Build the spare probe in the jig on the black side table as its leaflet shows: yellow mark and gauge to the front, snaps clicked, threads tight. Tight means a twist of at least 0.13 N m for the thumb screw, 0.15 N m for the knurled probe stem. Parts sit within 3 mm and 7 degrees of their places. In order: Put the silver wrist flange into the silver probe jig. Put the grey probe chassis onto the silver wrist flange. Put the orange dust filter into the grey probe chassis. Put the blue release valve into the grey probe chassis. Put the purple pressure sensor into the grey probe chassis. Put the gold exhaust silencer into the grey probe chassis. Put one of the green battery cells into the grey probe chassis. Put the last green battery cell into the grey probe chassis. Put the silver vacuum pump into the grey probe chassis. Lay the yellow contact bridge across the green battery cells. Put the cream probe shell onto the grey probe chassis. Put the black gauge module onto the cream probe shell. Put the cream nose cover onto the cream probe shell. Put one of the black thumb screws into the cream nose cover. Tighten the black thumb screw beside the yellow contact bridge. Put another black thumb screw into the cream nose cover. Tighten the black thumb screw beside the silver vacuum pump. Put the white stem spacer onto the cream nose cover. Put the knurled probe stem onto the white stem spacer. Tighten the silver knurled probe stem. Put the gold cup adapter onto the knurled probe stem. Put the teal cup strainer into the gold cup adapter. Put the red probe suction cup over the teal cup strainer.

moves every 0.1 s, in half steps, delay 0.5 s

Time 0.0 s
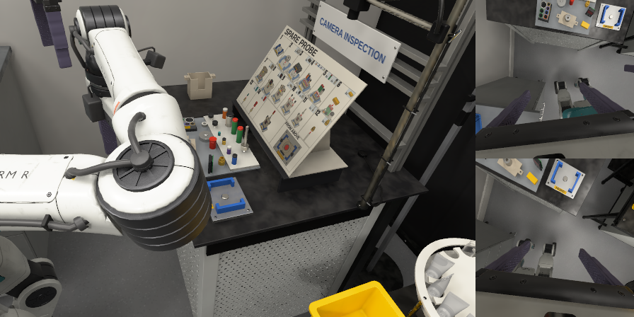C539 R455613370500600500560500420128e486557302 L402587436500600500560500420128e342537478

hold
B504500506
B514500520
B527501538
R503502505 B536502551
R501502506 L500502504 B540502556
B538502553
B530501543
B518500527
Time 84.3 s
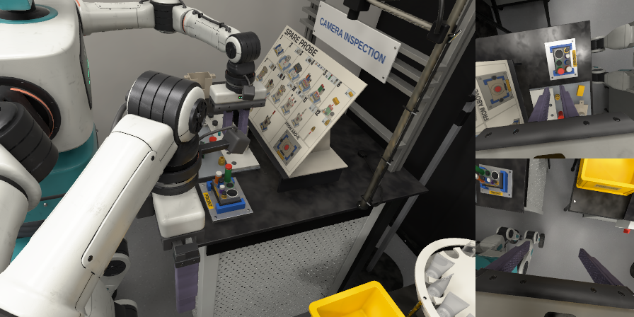C539 R485613320500600500535500406128e456571256 L509635428500600500406500466026e459571482

L513536588
L508540556
L503536521
L501522502
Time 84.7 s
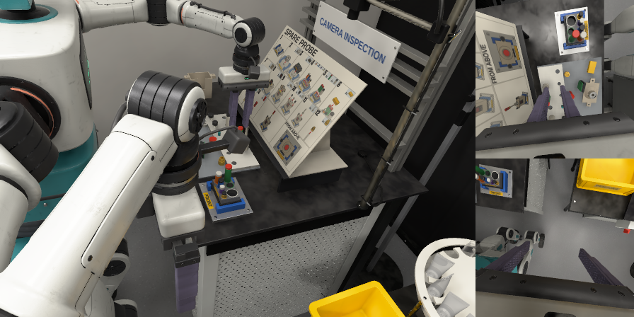C539 R485613320500600500535500406128e456571256 L513636453500600500406500466029e451570493

hold
hold
hold
hold
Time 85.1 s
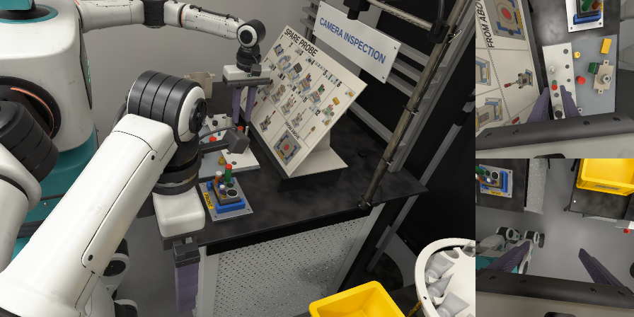C539 R485613320500600500535500406128e456571256 L516643469500600499406500466029e446574498

L500500500
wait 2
L500516500
L500532500
L500538500
L501532502
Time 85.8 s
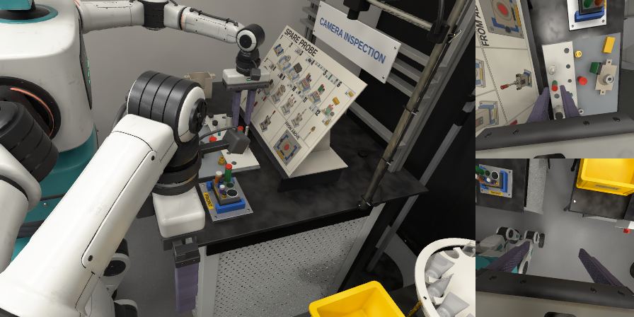C539 R485613320500600500535500406128e456571256 L516645469500600500406500466029e446575498

L501516502
hold
hold
L500500500500500500479
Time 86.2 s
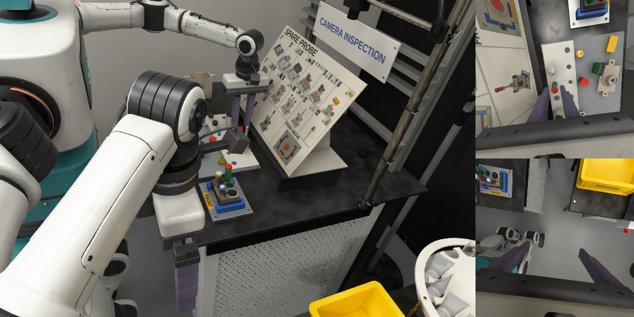C539 R485613320500600500535500406128e456571256 L516649469500600500406500466029e446577498

hold
hold
hold
hold
hold
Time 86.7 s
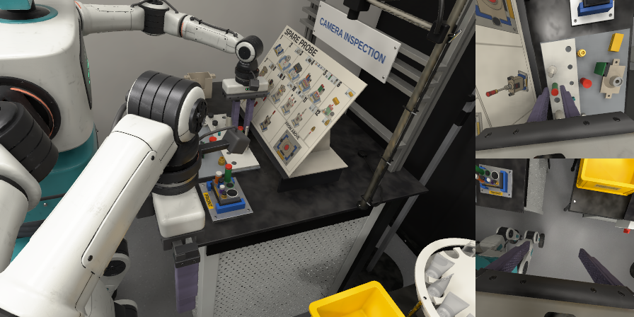C539 R485613320500600500535500406128e456571256 L516652469500600500406500466029e446579498

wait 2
L499482498
L500460496e499476503
L498436478e508462498
L495424456
L492428432
